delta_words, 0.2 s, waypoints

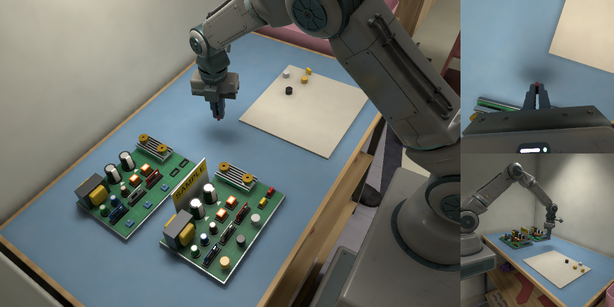R -74 686 731, 1 100 0, 97 -1 -23, 6. Base. Camera 774, -5 76 65, 100 6 0

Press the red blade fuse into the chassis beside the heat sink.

R left 68 down 13 near 81 cw 16 close 6 B500500500
